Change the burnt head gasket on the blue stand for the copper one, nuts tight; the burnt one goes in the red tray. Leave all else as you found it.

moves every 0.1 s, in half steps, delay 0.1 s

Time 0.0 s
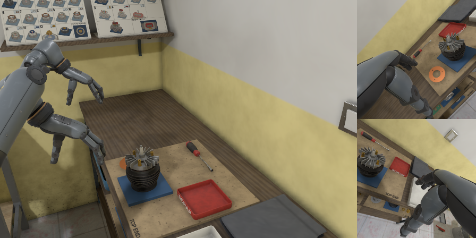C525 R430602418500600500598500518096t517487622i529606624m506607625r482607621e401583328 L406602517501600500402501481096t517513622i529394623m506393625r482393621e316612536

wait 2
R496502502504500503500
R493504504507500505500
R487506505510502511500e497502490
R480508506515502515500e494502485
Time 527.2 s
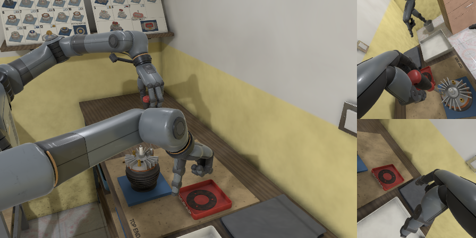C525 R504611403500600500569500573070t517487622i529605624m506543574r487540566e426556320 L471594487499600501432499574039t517481623i526425625m506425624r487459562e377557543

L499500498499400498500r500500502
L500500500499398498500
L500500500502392499500r500500501e529464473
L502498499502390499500
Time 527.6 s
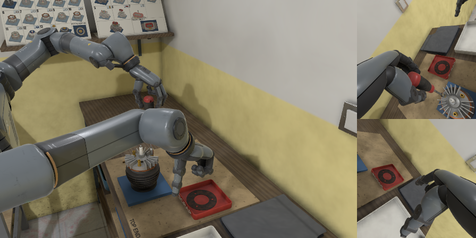C525 R505611402500600500569500573070t517487622i529605624m506543574r487540566e426556320 L471594486499600500400499507040t517481623i526425625m506425624r487460566e373550542

L503498496502390499500
L501500497502390499500e571470438
L500500500503390501500
L498500501503388501500t500495500i500505500m500505500e570472418
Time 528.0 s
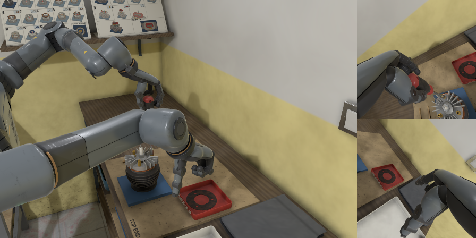C525 R505611402500600500569500573070t517487622i529605624m506543574r487540566e426555320 L471594486500600499427499432040t517481623i526425625m506425624r487460567e385543532

L499500498504388503500t500489500i499511500m500510500e558450399
L499498498503414501500t500498500i500501500m500500501e535444407
L498496496503460501500t501494499i500502499m500501499r500500498e511464447
L497498499500516500500t502488497i500505498m500503498r500500497
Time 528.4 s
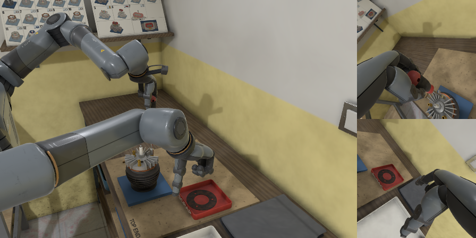C525 R505611402500600500569500573070t517487622i529605624m506543574r487540566e426555320 L472594486500600500494500400029t516476624i526430625m506431624r487460567e396534514

L497498504498568501500t501486497i499507499m500506498r500500497e461490541
L497498506498598501500t501487497i499508499m500505499r500500497
L497498504500608500500i499510498m500504499r500500497
L499500498500610500500t501488497i499511498r500500497
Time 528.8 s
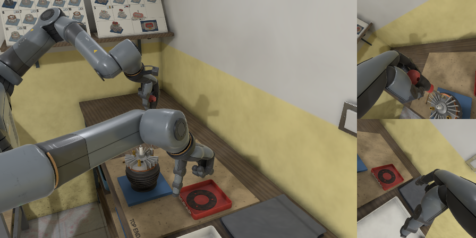C525 R505611402500600500569500573070t517487622i529605624m506543574r487540566e426555320 L471594486499600500457500410025t517472623i526428625m506434623r487460563e389532520

L501500497498612501500m500504499r500500497
L500500500498612501500t502487497r500500497
L499500503497612499500
L498500501497608499500e460532535
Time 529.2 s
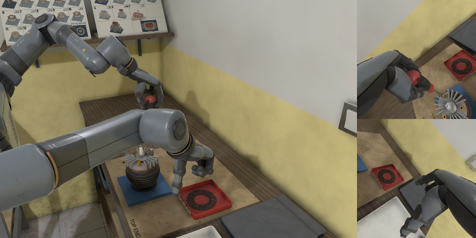C525 R505611402500600500569500573070t517487622i529605624m506543574r487540566e426556320 L471594486499600501405499470024t516473623i526429625m506435623r487460559e376539535

L501500502497600499500r500499499
L502500499498594501500e506544520
L504500498498596501500e531574520
L502500499498600501500r500499499e548580509
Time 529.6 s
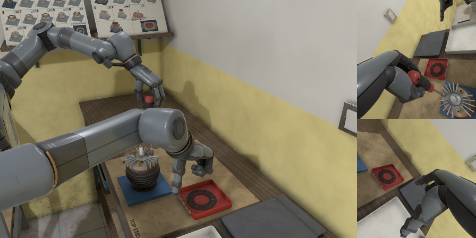C525 R505611402500600500569500573070t517487622i529605624m506543574r487540566e426556320 L471594486500600501410499544024t517473623i526429625m506435623r487459558e372547541

L499500503496604502500
L498500501496610502500
L499500498498612501500
L500500496498606501500e588520440
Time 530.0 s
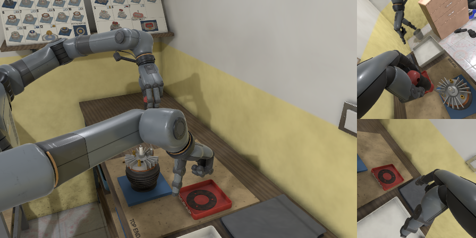C525 R505611403500600500569500573070t517487622i529605624m506543574r487540566e426556320 L471594487500600500466500594024t517473623i526429625m506435623r487458557e384561540

L500500496499570503500
L499500498501528502500
hold
hold
